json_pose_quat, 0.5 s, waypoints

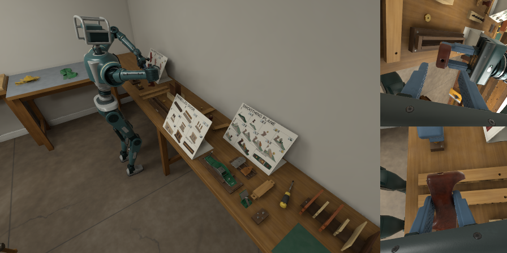R 377 -81 1046, -1 64 -77, 99 11 8, 31. L 376 -8 1106, -1 -77 -64, 0 -64 77, 50. Base. Camera -216 -1583 1826, 43 63 -65, 82 -57 0
{"right": {"position": [0.377, -0.081, 1.046], "rotation": [0.228, -0.618, -0.709, -0.254], "gripper": 0.031}, "left": {"position": [0.376, -0.008, 1.106], "rotation": [0.424, 0.906, -0.002, -0.004], "gripper": 0.050}, "base": [0.000, 0.000, 0.000]}

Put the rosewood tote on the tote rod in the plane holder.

{"right": {"position": [0.378, -0.081, 1.046], "rotation": [0.230, -0.617, -0.708, -0.257], "gripper": 0.001}, "left": {"position": [0.377, -0.062, 1.059], "rotation": [0.432, 0.902, 0.003, 0.004], "gripper": 0.044}}
